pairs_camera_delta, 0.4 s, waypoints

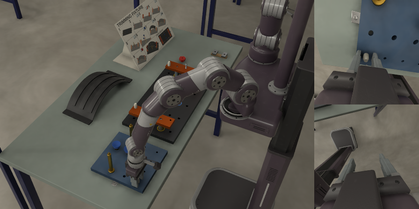R 584 -362 1844, 0 72 70, 46 -62 63, 74. L -82 319 1526, 0 72 69, 45 -62 64, 35. Base. Camera 1320, 0 -72 -69

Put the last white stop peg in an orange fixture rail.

R: position x=+0 y=+0 z=+0 | L: position x=+0 y=+0 z=+0 rotation rx=+0.0 ry=-0.1 rz=+0.1 grip=-35 | base forward=+0 left=+0 turn_left=+0.0
